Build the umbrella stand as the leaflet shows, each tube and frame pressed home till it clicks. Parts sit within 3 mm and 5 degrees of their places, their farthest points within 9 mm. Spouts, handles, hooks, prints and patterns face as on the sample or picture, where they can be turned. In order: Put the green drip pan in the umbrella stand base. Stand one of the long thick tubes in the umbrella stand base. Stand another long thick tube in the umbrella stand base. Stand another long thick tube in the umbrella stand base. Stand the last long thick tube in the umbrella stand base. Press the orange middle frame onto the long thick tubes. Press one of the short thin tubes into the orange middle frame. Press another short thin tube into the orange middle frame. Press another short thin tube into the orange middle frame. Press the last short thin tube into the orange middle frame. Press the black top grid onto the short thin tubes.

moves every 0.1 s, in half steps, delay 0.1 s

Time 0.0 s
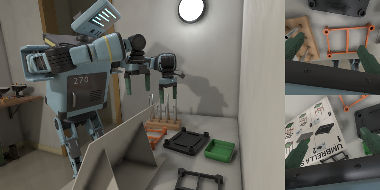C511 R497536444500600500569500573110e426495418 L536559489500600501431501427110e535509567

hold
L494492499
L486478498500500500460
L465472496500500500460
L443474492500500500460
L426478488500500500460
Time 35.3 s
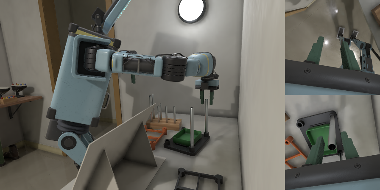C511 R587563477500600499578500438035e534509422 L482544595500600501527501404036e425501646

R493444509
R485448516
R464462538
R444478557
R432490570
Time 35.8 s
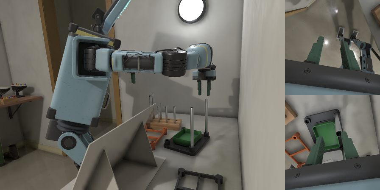C511 R583551482501600501578500438035e534504422 L482544595500600501527501404036e425501646

R426494577
R424496578
R424498578
R424498578
R424498578
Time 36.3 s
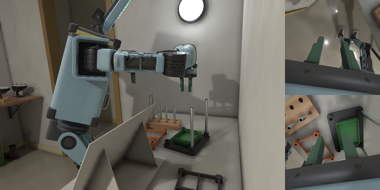C511 R563549502501600500578500438035e536506431 L482544595500600501527501404036e425501646

R426498579500500500500
R426498579
R426496579
R424496578
R424496578
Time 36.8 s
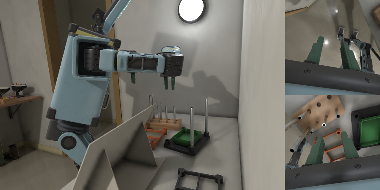C511 R542548524501600500578499438035e536506448 L482544595500600501527501404036e425501646

R426498577
R429502573
R435506569
R450514552500500500500
R470518531
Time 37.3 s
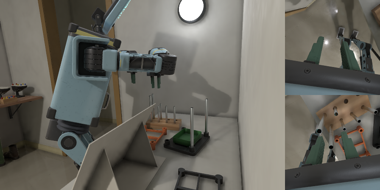C511 R522548545501600500578499438035e532506469 L482544595500600501527501404036e425501646

R486514513
R497504503
hold
hold
R498520499499500502500
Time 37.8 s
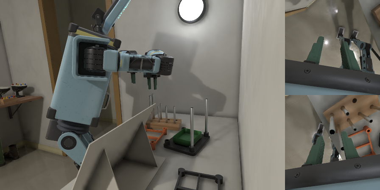C511 R518550549501600500578499438035e530508474 L482544595500600501527501404036e425501646

R499542498
R499556498
R499558498
R500550500
R500538500
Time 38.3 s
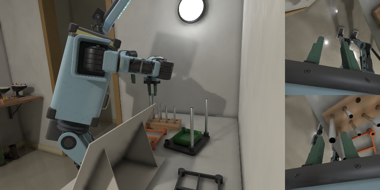C511 R518563548500600500578500438035e529513473 L482544595500600501527501404036e425501646

R500520500
hold
hold
R500500500500500500464
hold
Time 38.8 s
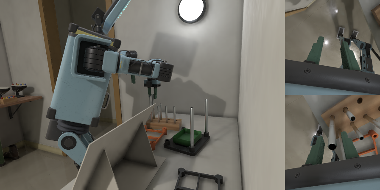C511 R518567548500600500578500438035e529516473 L482544595500600501527501404036e425501646

hold
hold
hold
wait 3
R500476500
R500450500
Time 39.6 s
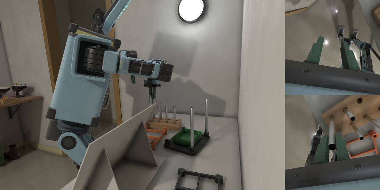C511 R518566548500600500578500438014e529516473 L482544595500600501527501404036e425501646

R500422500
R501406498e508444502
R504398493e511418497
R508396486e512404487
R512400474e509410476
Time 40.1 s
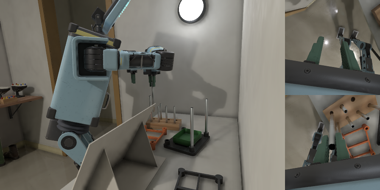C511 R518543547500600500578500438014e531502473 L482544595500600501527501404036e425501646

R517408463e508420465
R526432447e511436447
R530460432e515466434
R536486417e517494420
R537510407e516510407
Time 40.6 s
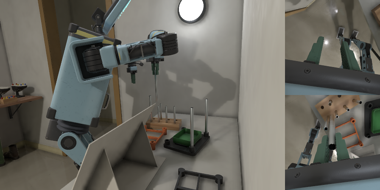C511 R524524533500600500578500438014e534483461 L482544595500600501527501404036e425501646

R534522402
R529526400
R522526402
R516528401
R512530399
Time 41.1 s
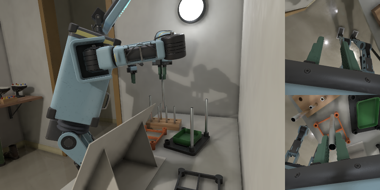C511 R532530506500600500578500438014e536488433 L482544595500600501527501404036e425501646

R508532400499500502500
R504532399
R504532399
R503534401e453514403
R505536404e447510410
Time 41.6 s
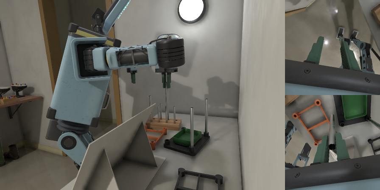C511 R534539478500600500578500438014e529495405 L482544595500600501527501404036e425501646

R507540409
R510542422
R507542448
R505536474
R503520490
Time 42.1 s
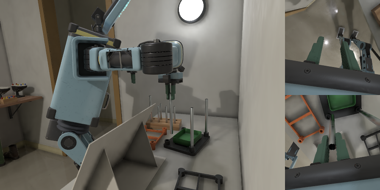C511 R536551458499600500578500438014e515499385 L482544595500600501527501404036e425501646

hold
R500500500
hold
R497502503
R485508508
R473516513
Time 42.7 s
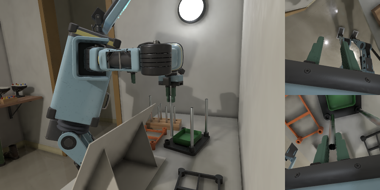C511 R536553458500600500578500438014e514500384 L482544595500600501527501404036e425501646

R471526513
R478530510
R488528505
R498522501
R500520500
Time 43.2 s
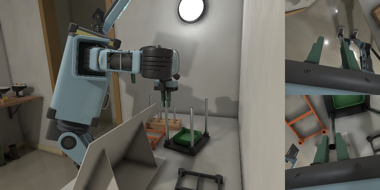C511 R530560461499600500578500438015e515503385 L482544595500600501527501404036e425501646

R500518500
R500516500
R500516500
R500510500
hold
